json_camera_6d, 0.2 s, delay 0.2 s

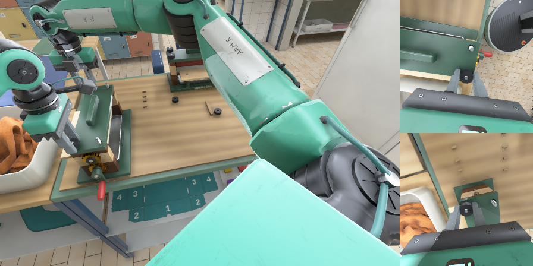R -370 -153 648, 0 68 73, 99 -11 11, 27. L -315 25 483, 0 67 74, 20 72 -66, 29. Base. Head -44 47. Camera 534, 0 -68 -74
{"right": {"position": [-0.370, -0.153, 0.648], "rotation": [-0.155, -0.726, 0.670, 0.988, -0.113, 0.106], "gripper": 0.027}, "left": {"position": [-0.315, 0.025, 0.483], "rotation": [0.980, -0.147, 0.135, 0.200, 0.723, -0.661], "gripper": 0.029}, "base": [0.000, 0.000, 0.000], "head": [-0.761, 0.823]}

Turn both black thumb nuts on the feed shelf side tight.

{"right": {"position": [-0.370, -0.153, 0.648], "rotation": [0.059, -0.733, 0.678, 0.998, 0.044, -0.039], "gripper": 0.000}, "left": {"position": [-0.314, 0.025, 0.483], "rotation": [1.000, 0.011, -0.012, -0.017, 0.736, -0.677], "gripper": 0.000}, "base": [0.000, 0.000, 0.000], "head": [-0.760, 0.823]}
